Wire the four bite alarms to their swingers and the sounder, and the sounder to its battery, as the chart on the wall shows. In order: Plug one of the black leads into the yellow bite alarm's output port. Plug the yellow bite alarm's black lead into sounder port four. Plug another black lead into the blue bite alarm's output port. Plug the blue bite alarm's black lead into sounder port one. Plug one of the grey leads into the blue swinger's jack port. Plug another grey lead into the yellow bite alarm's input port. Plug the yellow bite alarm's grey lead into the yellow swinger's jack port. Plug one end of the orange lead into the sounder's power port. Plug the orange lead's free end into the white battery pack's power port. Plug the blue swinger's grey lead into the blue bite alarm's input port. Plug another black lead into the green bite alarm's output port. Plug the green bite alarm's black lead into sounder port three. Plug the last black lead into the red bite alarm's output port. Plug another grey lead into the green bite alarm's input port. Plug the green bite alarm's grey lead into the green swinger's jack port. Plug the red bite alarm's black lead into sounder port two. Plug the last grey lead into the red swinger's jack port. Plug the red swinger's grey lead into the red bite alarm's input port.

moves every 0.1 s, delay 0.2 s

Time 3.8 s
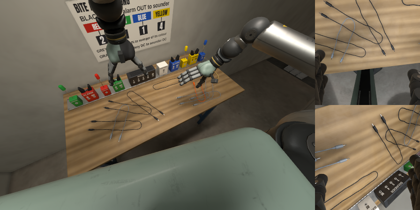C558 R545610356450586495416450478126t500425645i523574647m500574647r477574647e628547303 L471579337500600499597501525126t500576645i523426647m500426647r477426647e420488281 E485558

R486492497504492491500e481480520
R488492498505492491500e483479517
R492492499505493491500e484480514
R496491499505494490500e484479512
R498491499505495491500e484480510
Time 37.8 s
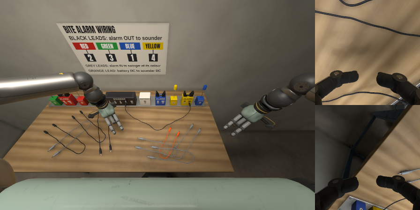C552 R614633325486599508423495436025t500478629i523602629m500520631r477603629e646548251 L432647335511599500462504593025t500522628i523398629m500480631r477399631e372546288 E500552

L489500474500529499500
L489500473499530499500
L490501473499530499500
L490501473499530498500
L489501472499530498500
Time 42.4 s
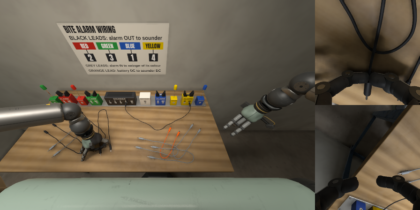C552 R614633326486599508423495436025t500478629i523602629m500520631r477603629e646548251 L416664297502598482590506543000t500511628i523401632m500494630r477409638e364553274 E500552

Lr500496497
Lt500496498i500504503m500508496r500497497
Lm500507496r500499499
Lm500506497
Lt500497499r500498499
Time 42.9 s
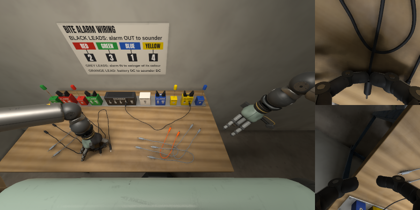C552 R614633326486599508423495436025t500478629i523602629m500520631r477603629e646548251 L416664297502598482590506543000t500512629i523401632m500494631r477408637e364553274 E500552

hold
Lr500497498
hold
hold
hold
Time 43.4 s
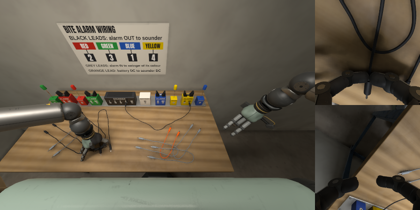C552 R614633326486599508423495436025t500478629i523602629m500520631r477603629e646548251 L416664297502598482590506543000t500512629i523401632m500494631r477406636e364553274 E500552

hold
hold
hold
hold
L500499499
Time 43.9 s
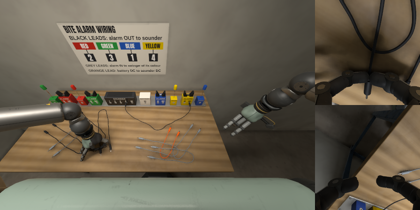C552 R614633326486599508423495436025t500478629i523602629m500520631r477603629e646548251 L416664297502598482590506543000t500512629i523401632m500494631r477405635e364553274 E500552

L500489499
L501476500
L503460501500497500500t500496498i500502502m500507496r500501500
L508452504501493500500t500495497i500503502m500508495r500503502
L520466511501484500500i500504502r500505503
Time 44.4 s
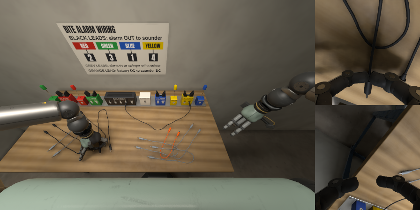C552 R614633326486599508423495436025t500478629i523602629m500520631r477603629e646548251 L416657297503598482590505544000t500512629i523404635m500494631r477405635e362550271 E500552

L532487519501475501500t500494497i500502501m500509495r500505504
L538498524501470501500i500504503m500510494r500505503
L539500524501469501500t500493496i500504503m500511493
L539500522501469502500m500512493
L538500521502470502500t500492495i500501501m500512492
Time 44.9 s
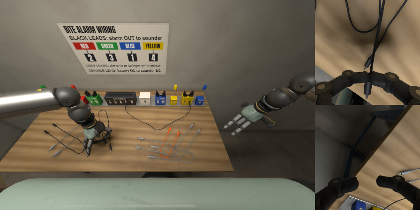C552 R614633326486599508423495436025t500478629i523602629m500520631r477603629e646548251 L431645306507599487565505576000t500512629i523409638m500495631r477411640e368547282 E500552

L538500522502470501500i500501500m500513491r500499500
L538500523501469501500t500491495i500500499m500514491e529501532
L537500522500469502500m500514490e531501532
L537500522500470502500t500490494i500501500m500515489r500502501e533502530
L538500522501470502500e534503529
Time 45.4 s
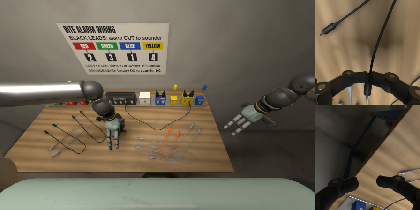C552 R614633326486599508423495436025t500478629i523602629m500520631r477603629e646548251 L452646319509599493513506599000t500511629i523412640m500495631r477411640e383548301 E500552

L538500522500469502500t500489493i500502502m500517488e537503527
L537500522500470502500i500502502r500502501
L537500522500470502500i500502502m500518487
L537499522499470501500
Re500499502 L537500522499470501500t500488492i500502501m500519486r500502501e543496518
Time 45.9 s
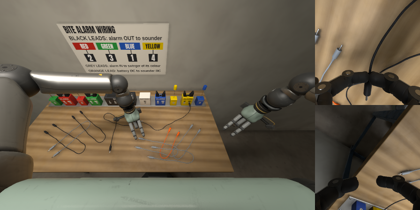C552 R614633325486599508423495436025t500478629i523602629m500520631r477603629e646548250 L473646332507600497456505590000t500511629i523414641m500495631r477414641e404550315 E500552

L537500523499470501500t500487492m500520485r500503501e545491516
L537499523499470501500e547491512
Re500499502 L537500522499470501500t500486491i500503501m500521484r500503501e545499509
L537499523499470501500m500522483r500502501e545507507
L536500522498471500500t500486490i500503502m500523482r500502502e545504505
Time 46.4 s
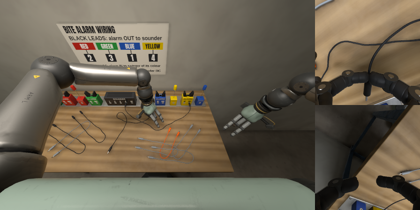C552 R614632325486599508423495436025t500478629i523602629m500520631r477603629e646547250 L494646344506600498414506551000t500511629i523416642m500495631r477417642e428547322 E500552

L533503521498472500500e546502501
L524506521499480500500t500485489i500503501m500524481r500503501e538506500
L514512519500488500500e530511499
L506515517501494500500t500486491m500522483r500503501
L501515514t500485490i500501501m500523482
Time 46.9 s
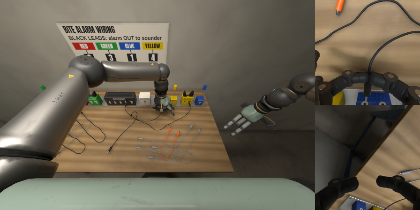C552 R614633325486599508423495436025t500478629i523602629m500520631r477603629e645547250 L511649357505600496400506506000t500511629i523421645m500495631r477421644e449551323 E500552

L499509507t500486491i500501501m500522483
L499502502t500489493i500503501m500518488r500502501
Lt500493496i500503501m500513492r500502501
Li500501500
Lr500499500
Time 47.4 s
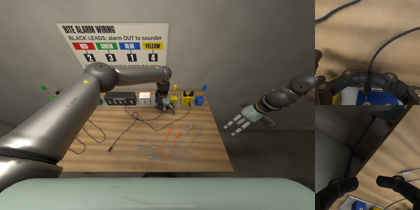C552 R614633325486599508423495436025t500478629i523602629m500520631r477603629e645548250 L513655362506600497400506503000t500511629i523424646m500495631r477423645e453554322 E500552

Lt500492495i500499500
L498499498
hold
hold
hold
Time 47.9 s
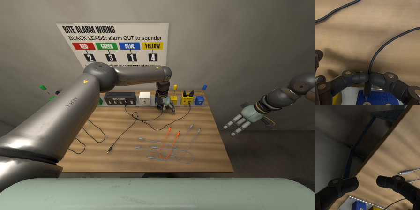C552 R614633325486599508423495436025t500478629i523602629m500520631r477603629e645548250 L513655362506600497400506503000t500511629i523423646m500495631r477422645e453554322 E500552

L498501499498499500500
L499503499497498500500
hold
hold
hold
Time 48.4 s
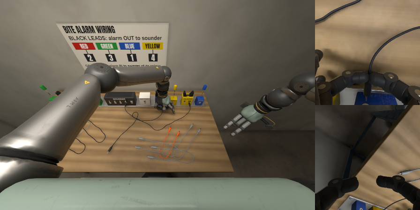C552 R614633325486599508423495436025t500478629i523602629m500520631r477603629e645548250 L513655362506600495400506501000t500511629i523423646m500495631r477422645e454555322 E500552

L498495503500499500500
L498493507
L499497508
L499501506
L498501505
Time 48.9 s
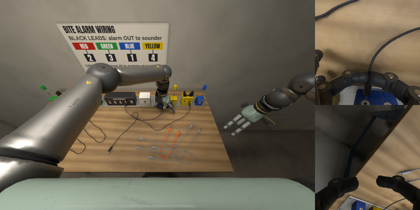C552 R614633325486599508423495436025t500478629i523602629m500520631r477603629e646548250 L513654364506600495400506501000t500511629i523423646m500495631r477422645e457555322 E500552

L498498506
L498496507i500499499m500514491
L498495509502501500500t500490494m500516489
L498496509504502500500t500488492m500519486
L496496511506501500500t500487491m500521484
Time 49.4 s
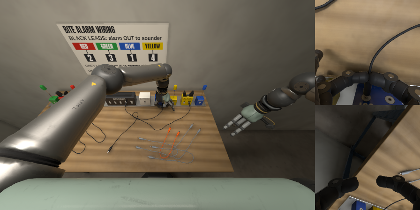C552 R614633325486599508423495436025t500478629i523602629m500520631r477603629e645548251 L512654367505600494400505501000t500511630i523423645m500495631r477422645e460556322 E500552

L495496512508499500500t500485489m500523482
L495497511509499500500t500484488m500525480
L495496510507499499500
L496496510
L499497504501500500500
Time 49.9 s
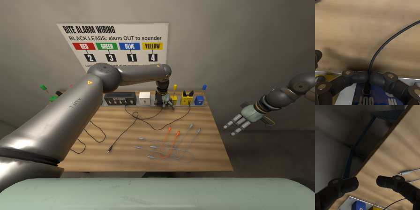C552 R614633326486599508423495436025t500478629i523602629m500520631r477603629e645548252 L512654370505600504400505503000t500510630i523422645m500494632r477422645e454555323 E500552

L501498498499501500500
L501498497
hold
L500497497t500485490m500523482
Lt500484488m500525479
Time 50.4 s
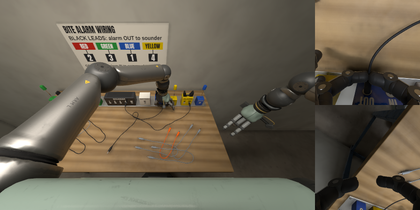C552 R614633325486599508423494436025t500478629i523602629m500520631r477603629e645547250 L513654368506600504400506503000t500510630i523422645m500494632r477422645e454554322 E500552

hold
L500498498500501500500m500525480
Lt500490492i500494497m500517486r500493497
Lt500501497i500483491m500500495r500483490
Lt500510499i500480488m500487499r500483489
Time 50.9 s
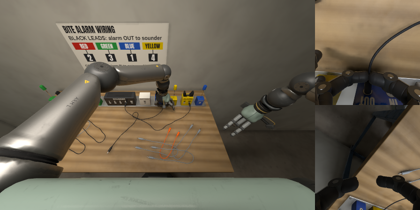C552 R614633325486599508423495436025t500478629i523602629m500520631r477603629e646548250 L513654368506600503400506504000t500510630i523422645m500495632r477422645e454554322 E500552

L499498498t500511499i500484489m500485499r500486491
Lt500511500i500489491m500486501r500488491
Lt500505501m500494501
Lt500502500
hold
